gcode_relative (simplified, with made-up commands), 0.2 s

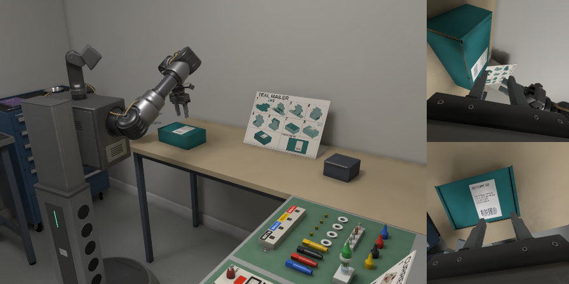R 572 -164 1032, 14 -3 -99, -21 -98 0, 50. L 541 -30 1007, 73 -66 -18, 18 -7 98, 40. Base. Camera -992 -1232 1607, 81 46 -37, 48 -88 -3

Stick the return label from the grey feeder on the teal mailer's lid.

M2
